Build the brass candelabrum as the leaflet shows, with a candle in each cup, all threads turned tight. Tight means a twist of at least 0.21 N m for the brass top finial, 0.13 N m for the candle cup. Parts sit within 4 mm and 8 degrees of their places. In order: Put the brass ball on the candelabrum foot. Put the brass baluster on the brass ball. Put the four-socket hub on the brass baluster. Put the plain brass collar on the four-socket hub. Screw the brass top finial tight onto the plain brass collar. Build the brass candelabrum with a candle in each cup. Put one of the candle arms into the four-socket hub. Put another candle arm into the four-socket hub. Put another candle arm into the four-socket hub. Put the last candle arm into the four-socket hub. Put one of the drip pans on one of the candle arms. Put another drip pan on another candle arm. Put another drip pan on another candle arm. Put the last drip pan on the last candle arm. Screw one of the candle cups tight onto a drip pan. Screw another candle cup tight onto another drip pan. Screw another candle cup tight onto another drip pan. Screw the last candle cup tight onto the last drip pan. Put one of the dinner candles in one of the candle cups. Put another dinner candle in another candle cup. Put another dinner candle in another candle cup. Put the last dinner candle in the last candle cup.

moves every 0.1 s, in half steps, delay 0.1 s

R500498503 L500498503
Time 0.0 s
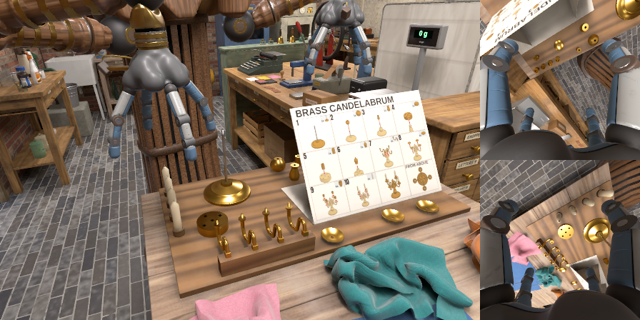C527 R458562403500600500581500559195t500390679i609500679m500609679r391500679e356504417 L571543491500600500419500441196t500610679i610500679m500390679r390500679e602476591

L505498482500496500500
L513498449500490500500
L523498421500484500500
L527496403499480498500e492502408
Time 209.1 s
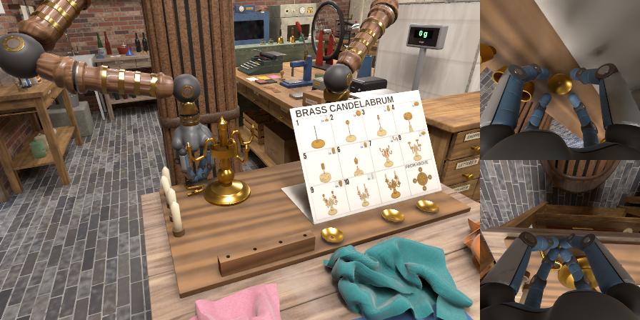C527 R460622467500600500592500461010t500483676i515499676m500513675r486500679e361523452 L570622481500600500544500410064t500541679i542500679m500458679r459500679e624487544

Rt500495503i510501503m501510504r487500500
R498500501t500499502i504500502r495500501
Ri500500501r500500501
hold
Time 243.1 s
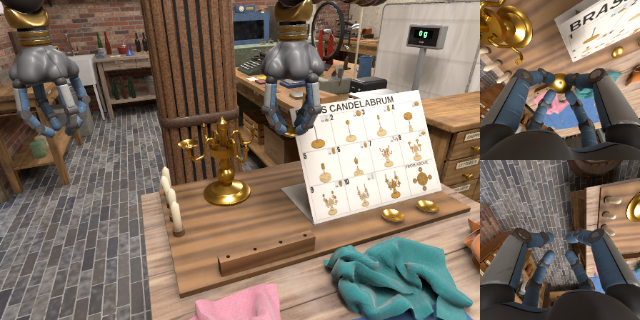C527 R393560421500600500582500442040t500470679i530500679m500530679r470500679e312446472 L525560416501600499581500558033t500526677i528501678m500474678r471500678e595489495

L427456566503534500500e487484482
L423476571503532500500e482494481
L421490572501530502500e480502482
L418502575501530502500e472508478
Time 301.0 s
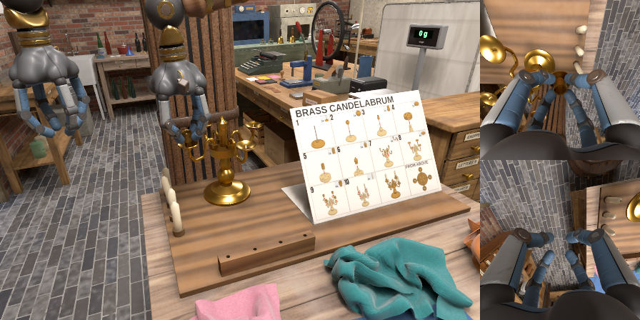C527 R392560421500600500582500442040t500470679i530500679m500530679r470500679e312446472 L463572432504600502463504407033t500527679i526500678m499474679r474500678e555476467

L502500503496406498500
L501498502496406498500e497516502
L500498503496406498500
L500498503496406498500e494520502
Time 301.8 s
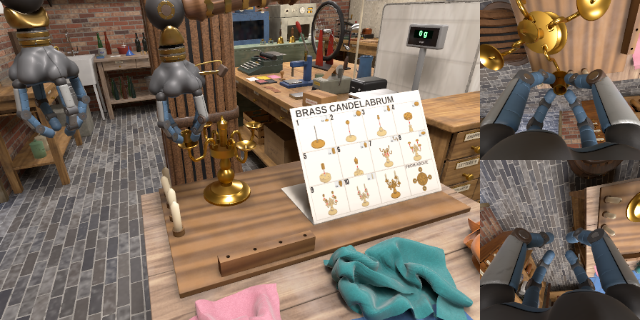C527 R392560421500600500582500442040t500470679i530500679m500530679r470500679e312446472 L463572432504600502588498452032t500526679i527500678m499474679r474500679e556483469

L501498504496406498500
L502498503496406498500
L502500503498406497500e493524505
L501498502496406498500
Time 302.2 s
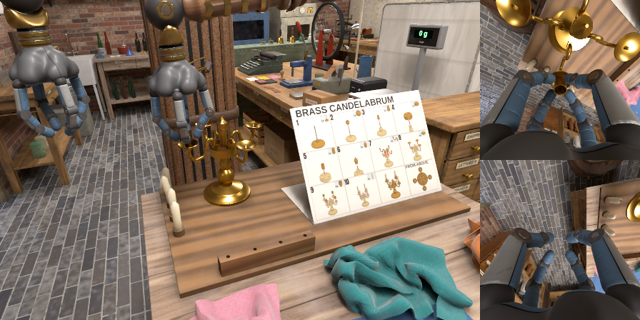C527 R392560421500600500582500442040t500470679i530500679m500530679r470500679e312446472 L463572432504600502597496522032t500526679i527500678m499474679r474500679e556488470

L501498502496406498500e496522505
L502500503496406498500
L502500503496406498500e495526506
L501498504496406498500
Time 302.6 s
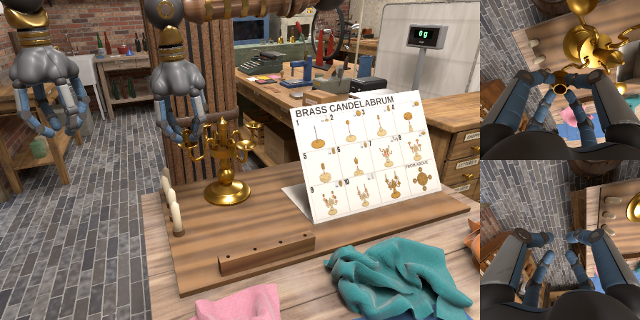C527 R392560421500600500582500442040t500470679i530500679m500530679r470500679e312446472 L463572432504600503558495581032t500526679i527500678m499474679r474500679e556493472

L501498504496404498500e493526507
L502500503496402498500m501500499
L502498503496402498500
L501498502496402498500e490530510
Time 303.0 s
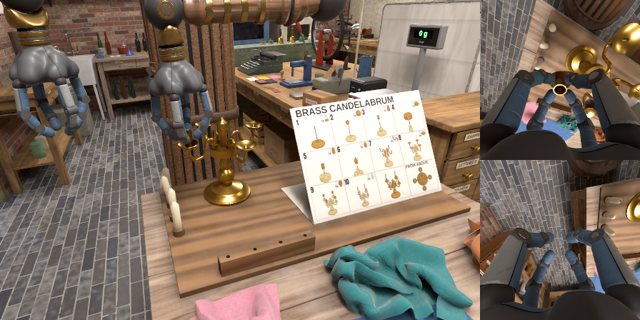C527 R392560421500600500582500442040t500470679i530500679m500530679r470500679e312446472 L463572432504600503489498599032t500526679i527500678m499474679r474500679e555499474

L501498502495402496500
L501500504495402496500e487530509
L501500504496402498500
L502498503496402498500e486532512
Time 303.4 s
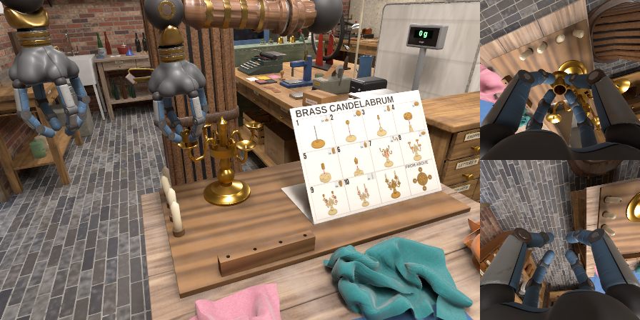C527 R393560421500600500582500442040t500470679i530500679m500530679r470500679e312446472 L463572432504600503424501565032t500526679i527500678m500474678r474500679e554506477

L501500504496404498500
L501500504496434498500
hold
hold
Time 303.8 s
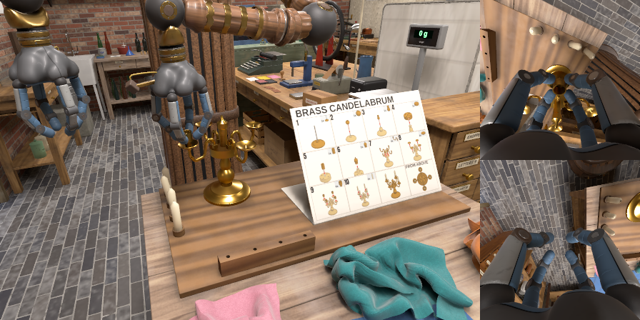C527 R393560421500600500582500442040t500470679i530500679m500530679r470500679e312446472 L463572432503600503400503505032t500526679i527500678m500474678r474500679e552514480

L501498502
L501498502500500500500
hold
Lt500496500i496500500m500504500r504500500
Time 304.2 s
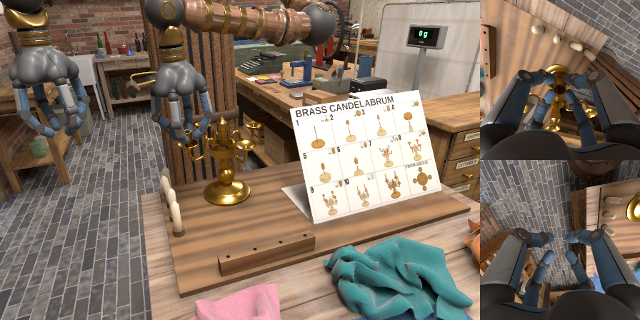C527 R392560421500600500582500442040t500470679i530500679m500530679r470500679e312446471 L463572432504600503400503503032t500526679i527500678m500474678r474500679e552514480

Lt500495500
Li496500500m500504500r505500500
Lt500495500i495500500m500505500r505500500
Lt500501500m499500500r505500500
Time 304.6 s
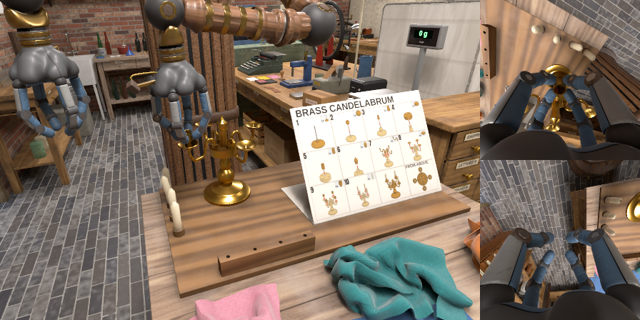C527 R392560421500600500582500442040t500470679i530500679m500530679r470500679e312446471 L463572432504600503400503503026t500522679i523500679m500477679r477500679e552514480

Lt500498499i498500499m500502499r502500499
Lt500495497i493500496m500508496r507500496
Lt500490495i488500493m500514493r512500493
L502498503500516500500t500489494i486500492m500515492r514500492
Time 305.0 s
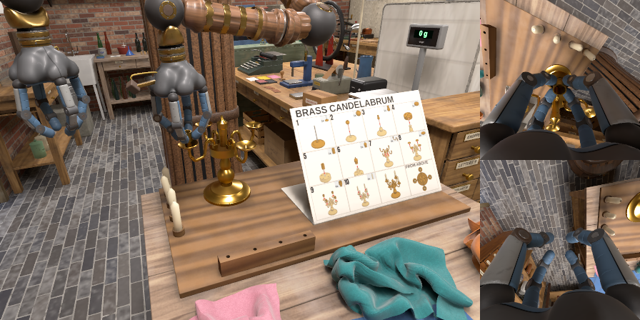C527 R392560421500600500582500442040t500470679i530500679m500530679r470500679e312446471 L463572432504600503400503503024t500521679i522500679m500478679r479500679e552514480

L502498503501556502500t500490495e504472485
L501498502504588502500
L501496502504598502500e506460481
L502496503504598502500
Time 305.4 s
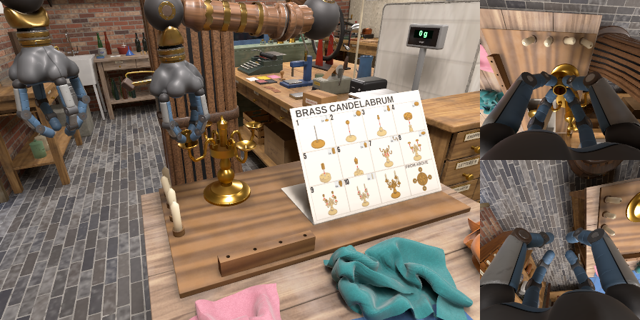C527 R392560421500600500582500442040t500470679i530500679m500530679r470500679e312446472 L463572432504600503413502549022t500520678i521499678m499479678r479501678e553509478

L502496503503596505500e506464484
L501498502503596505500
L501496502504598502500e500466486
L500496503504598502500
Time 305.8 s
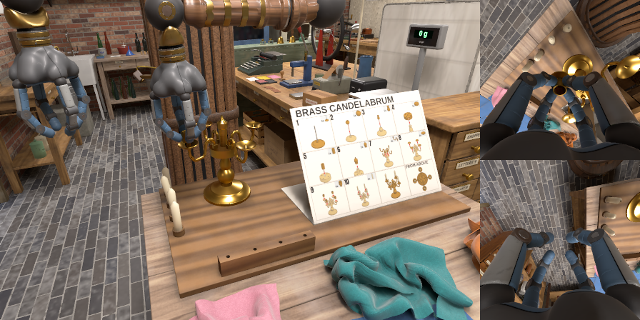C527 R393560421500600500582500442040t500470679i530500679m500530679r470500679e312446472 L463572432504600503468499595022t500520678i521499678m499479678r479501678e555502475

L500498503504596502500i488502494m502514493r514498493e499468488
L501498502504596502500
L502496503504596502500e499470488
L502498503503596505500
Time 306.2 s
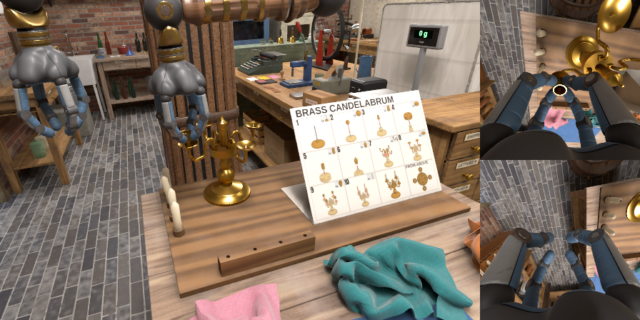C527 R392560421500600500582500442040t500470679i530500679m500530679r470500679e312446472 L463572432504600503541496591022t500520678i521500678m500479678r479500678e555495472

L500498503505598504500e499474491
L501498502504598502500
L501498504504596502500e496474491
L501498504502596503500
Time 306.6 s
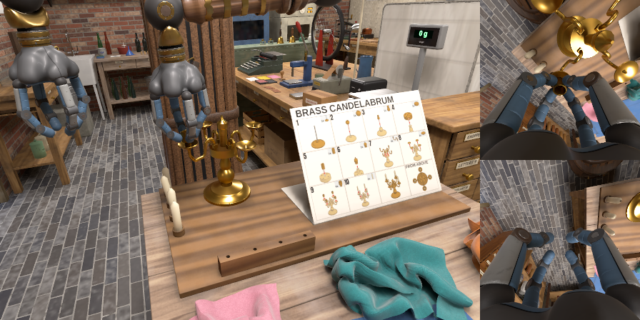C527 R393560421500600500582500442040t500470679i530500679m500530679r470500679e312446472 L463572432504600503592495539022t500520678i521500678m500479678r480500678e556489471

L502498503502598503500e497474492
L502496503504596502500
L502498503504594502500
L500498503504594502500e494486495
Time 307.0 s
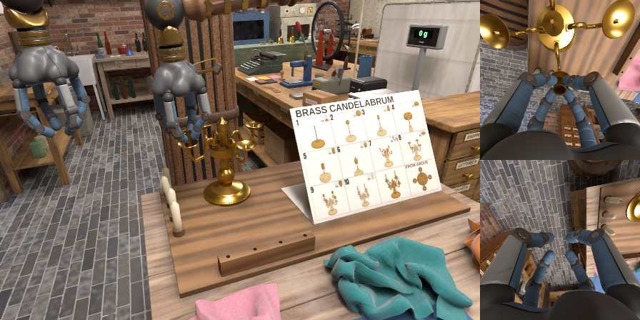C527 R392560421500600500582500442040t500470679i530500679m500530679r470500679e312446472 L463572432504600503595497467022t500520678i521500678m500479678r480500678e556484469

L501496502504594502500
L502498503502594503500e493480493
L502498503502592503500
L502496503504592502500
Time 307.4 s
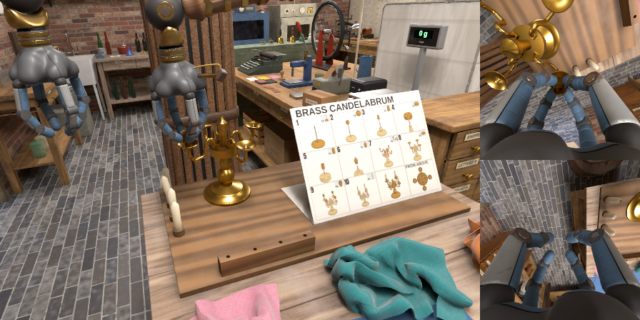C527 R392560421500600500582500442040t500470679i530500679m500530679r470500679e312446472 L463572432504600502550500413022t500520678i521500678m500479678r480500678e556480468

L501498504504592502500e491486494
L502498503502592503500
L502498503502594503500e495488496
L502496503504594502500
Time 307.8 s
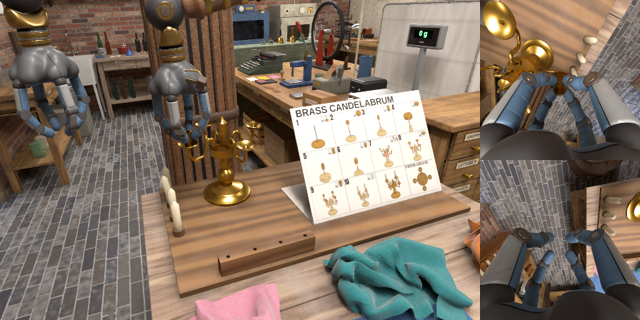C527 R392560421500600500582500442040t500470679i530500679m500530679r470500679e312446472 L463572432503600503482503402022t500520678i521500678m500479678r480500678e555477467

L501498502504592502500e492488496
L501498502502586503500
L502498503501554502500
L502496503
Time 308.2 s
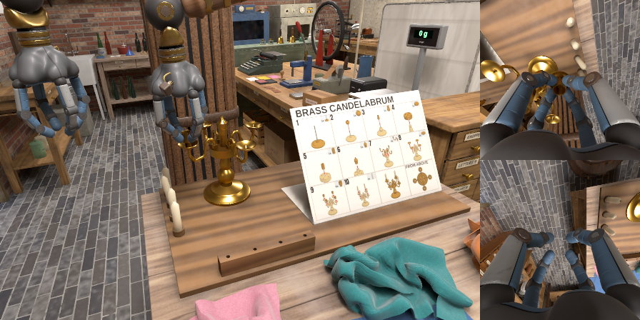C527 R392560421500600500582500442040t500470679i530500679m500530679r470500679e312446472 L463572432504600503426504433022t500520678i521500678m500479678r480500678e555474467

L501496502500502500500
hold
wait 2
L502498503
Lt500495498i494501497m501507497r507499497
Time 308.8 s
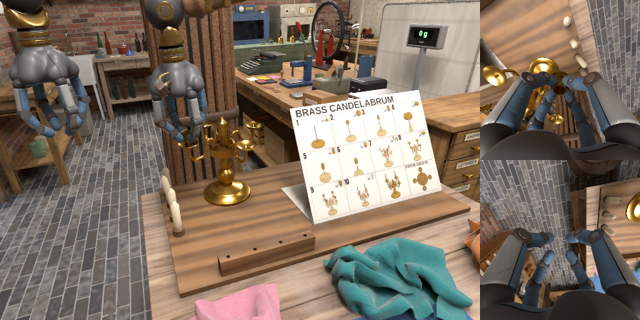C527 R393560421500600500582500442040t500470679i530500679m500530679r470500679e312446472 L463572432504600503423505436022t500520678i521500678m500479678r480500678e555474467

Lt500499500i499500500m500500501r501500500
L502498503500498500500t500501500i501500500m500499500r499500500
L502498503500496500500t500502500i502500500m500498500r498500500
L502498503500488500500t500502499i502500499m500498499r498500499e496496498
L502498503497478500500t500502499i503500499m500497499r498500499
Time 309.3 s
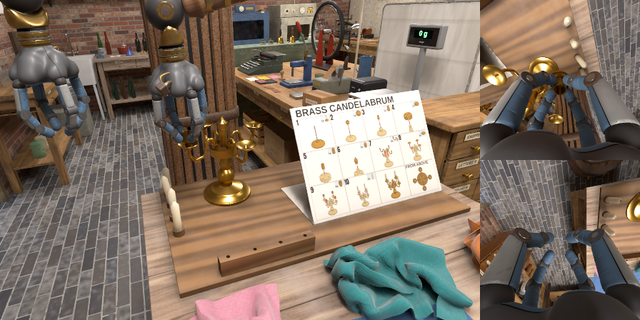C527 R392560421500600500582500442040t500470679i530500679m500530679r470500679e312446472 L463572432504600503425505435026t500522679i523500679m500477679r478500679e555474467

L500498503497458500500t500502500r498500500
L500498503497430500500i501500500
L502498503496412498500r498500500e496514501
L503500505498406497500t500501500i500500501m500499501
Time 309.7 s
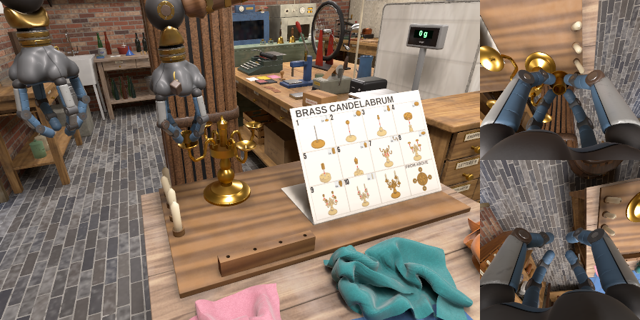C527 R392560421500600500582500442040t500470679i530500679m500530679r470500679e312446472 L463572432503600503450504413031t500525679i525500678m500475678r476500678e555475467

L501500504498404497500t500501500e496514501
L500498503496404498500t500501500i501500501r499500501
L501496502495406496500e500514503
L502498503496406498500
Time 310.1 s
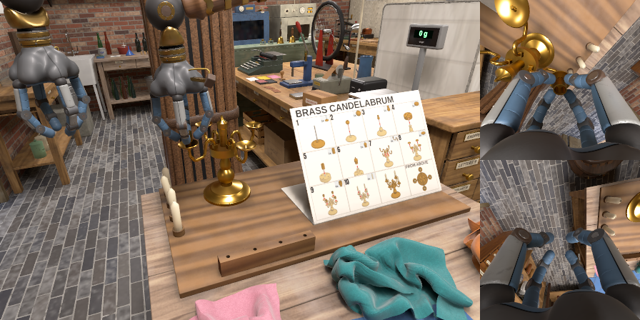C527 R392560421500600500582500442040t500470679i530500679m500530679r470500679e312446472 L463572432503600503521502402033t500526679i526500679m500473679r474500678e556478468

L501500504496406498500e497516502
L501500504496406498500
L500498503496406498500e494518502
L500500503498406497500
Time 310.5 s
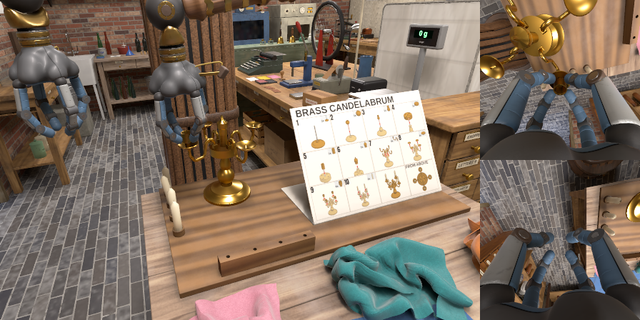C527 R393560421500600500582500442040t500470679i530500679m500530679r470500679e312446472 L463572432503600502580499440033t500526679i526500679m500473679r474500679e556482469

L502498503498406497500e491520501
L502498503496404498500
L502498503496404498500e496524505
L502500503496406498500
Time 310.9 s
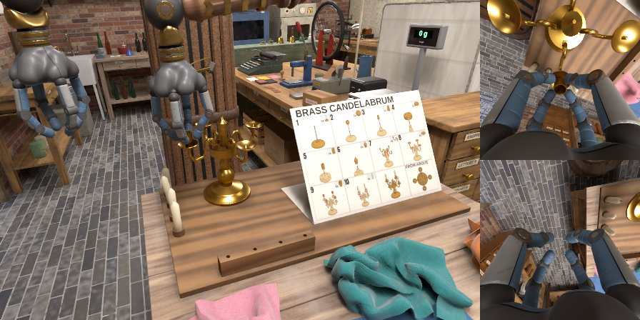C527 R392560421500600500582500442040t500470679i530500679m500530679r470500679e312446472 L463572432504600503600496509033t500526679i526500679m500473679r474500679e556486470

L501498502496406498500e492520503
L502500503496406498500
L501498502496406498500
L501500504496404498500e492526506
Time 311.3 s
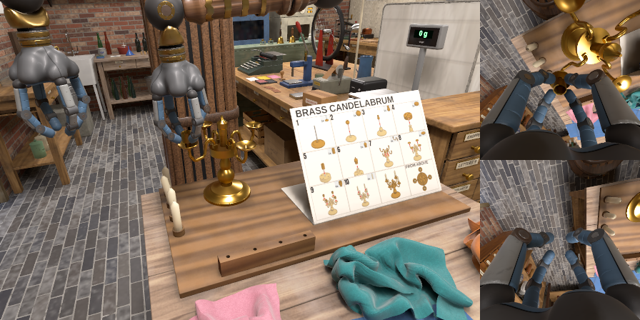C527 R393560421500600500582500442040t500470679i530500679m500530679r470500679e312446472 L463572432504600503569496573033t500526679i526500679m500473679r474500679e556491471

L502498503495404496500
L501498504496406498500e492524506
L501498504496406498500
L502498503496404498500
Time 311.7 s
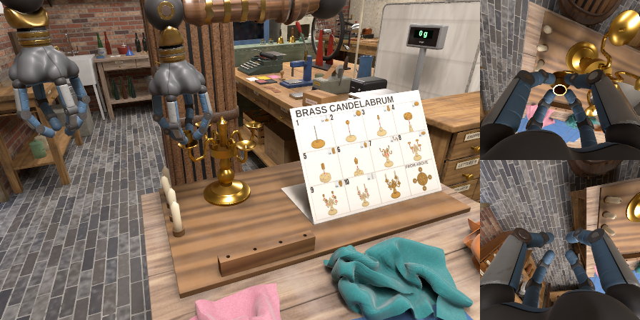C527 R392560421500600500582500442040t500470679i530500679m500530679r470500679e312446472 L463572432504600503503497600033t500526679i526500679m500473679r474500679e556497473

L502500503496404498500e490530510
L502500503496402498500
L501498502495400496500e487530509
L501500504496410498500
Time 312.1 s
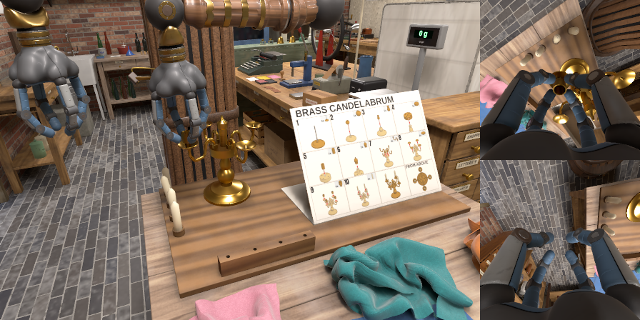C527 R392560421500600500582500442040t500470679i530500679m500530679r470500679e312446471 L463572432503600503434500576033t500526679i526500679m500473679r474500679e555504476

L500498503497448500500
L502498503499484498500
hold
hold
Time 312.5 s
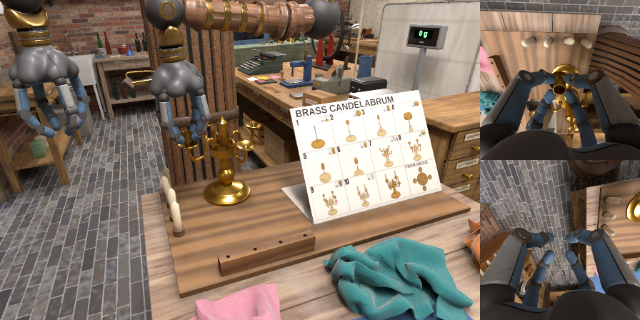C527 R392560421500600500582500442040t500470679i530500679m500530679r470500679e312446472 L463572432504600503409502541033t500526679i526500679m500473679r474500679e553509478

Lt500497500i497500500m500504500r504500500
Lt500495500i495500500m500506500r506500500
Lt500495500i495500500
Lt500495500i494500500m500506500r506500500
Lt500500499i499500500m500501500
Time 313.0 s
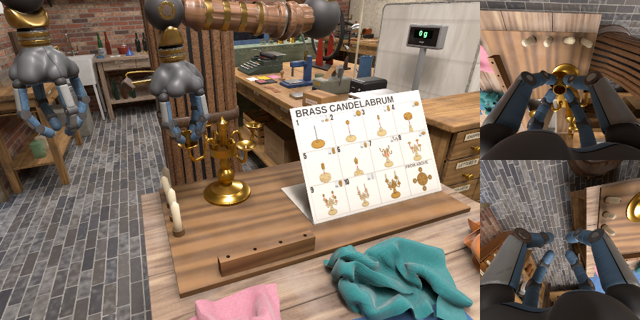C527 R392560421500600500582500442040t500470679i530500679m500530679r470500679e312446472 L463572432504600503409503542025t500522679i523500679m500478679r478500680e553509478

Lt500495497i492500496m500509496r509500496
Lt500490494i485500491m500516491r515500491
Lt500486493i480500488m500521488r520500487
L500498503501510502500m500519488r519500488
L500498503501544502500m500519489e502478489
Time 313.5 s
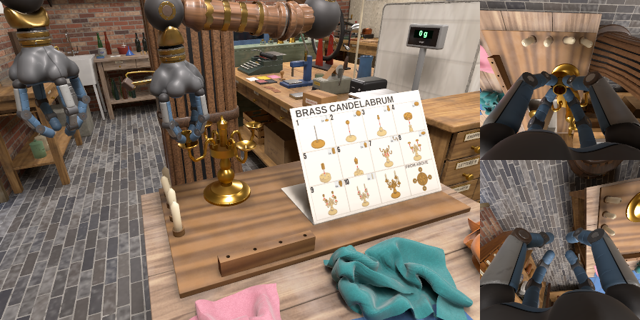C527 R393560421500600500582500442040t500470679i530500679m500530679r470500679e312446471 L463572432504600503410502543021t500520678i521500679m500480679r480500679e553509478

L501498502502580503500i482500490
L501496502504594502500t500488494e504464485
L501496502504596502500
L501498502504596502500e502464486
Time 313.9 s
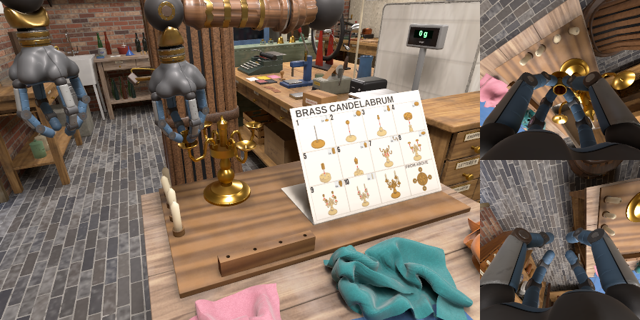C527 R393560421500600500582500442040t500470679i530500679m500530679r470500679e312446472 L463572432504600503449500586021t500520678i520500678m500480679r480500679e554503475

L501498502502596503500
L502496503504598502500e501468487
L501496504504598502500
L500498503505596504500e498472490
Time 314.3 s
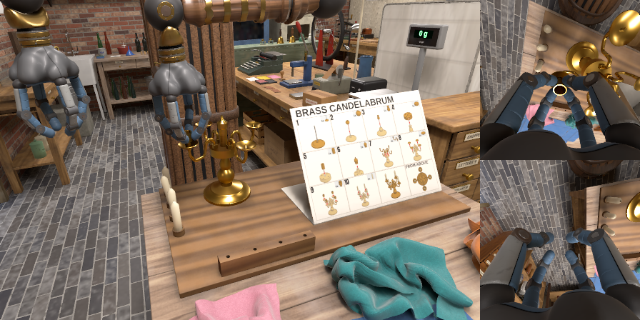C527 R393560421500600500582500442040t500470679i530500679m500530679r470500679e312446472 L463572432504600502520497598021t500520678i521500678m500480679r480501679e556496473

L501498502505596504500
L501496502504596502500e499472491
L502496503502596503500
L501498504502596503500e496476491
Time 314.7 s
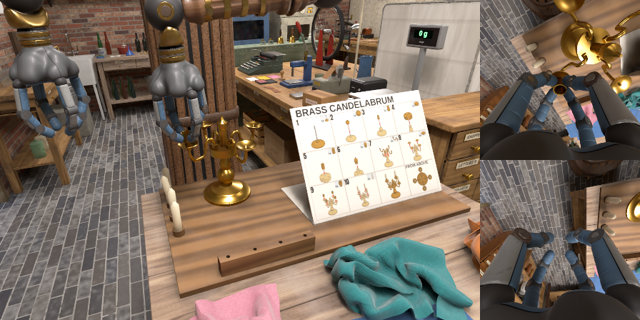C527 R393560421500600500582500442040t500470679i530500679m500530679r470500679e312446472 L463572432504600503581495559021t500520678i521500678m500480679r480501679e556490471

L500498503504596502500t500488493i482502490m502518489r519498489
L500498503504598502500e494476492
L502496503502598503500
L502496503502596503500
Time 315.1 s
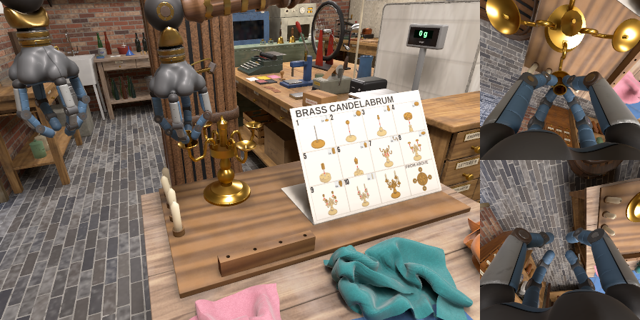C527 R392560421500600500582500442040t500470679i530500679m500530679r470500679e312446472 L463572432504600502599496489021t500520678i521500678m500480678r480500679e556485469

L502498503504596502500e493480493
L501498502504594502500
L501498502504592502500e494484495
L501498502502594503500
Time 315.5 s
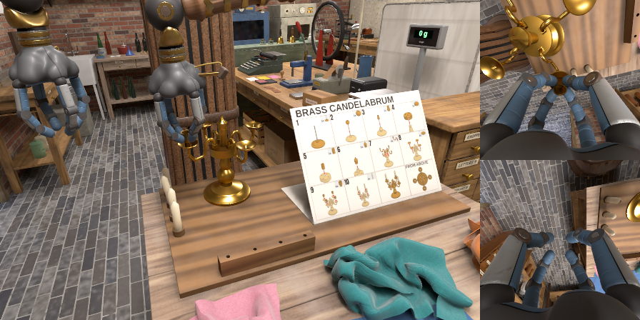C527 R392560421500600500582500442040t500470679i530500679m500530679r470500679e312446472 L463572432504600503567500426021t500520678i520499678m498480678r480502679e556481468

L501498502502590503500i482505490m505518490r519496489e494484495
L501498502501558502500
L502498503500522500500i482512490m510518491r517490490
hold
